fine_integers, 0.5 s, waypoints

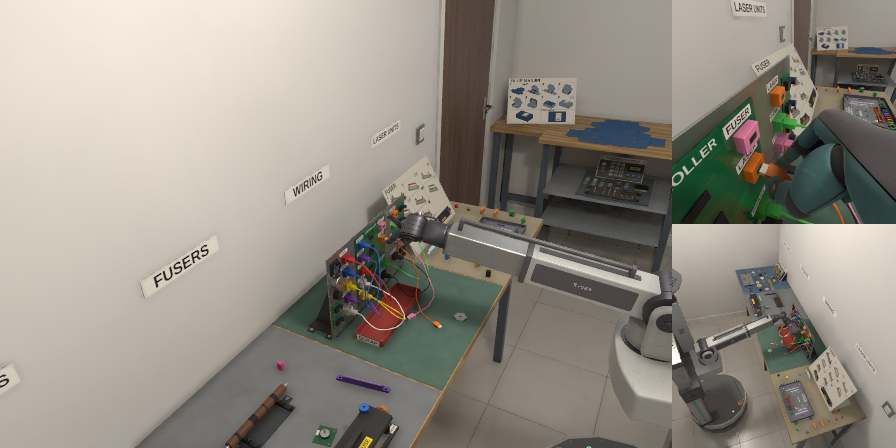R 836 -172 1070, 63 -15 -76, -19 -98 3, 0, tips 16 36 121, 16 62 122, 7 32 70, -8 29 64, -17 31 57. Base. Camera 397 1299 1964, 35 -81 -47, -93 -37 -6
83554,-17237,106958,28502,-2557,10363,0,1590,3589,12097,1574,6210,12220,691,3247,6953,-766,2903,6387,-1706,3087,5653,0,0,0

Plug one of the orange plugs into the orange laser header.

84011,-17234,107049,28414,-2442,10080,0,1688,4565,11718,1662,5287,12031,687,3252,6965,-796,2907,6283,-1612,3102,5692,1,2,-1
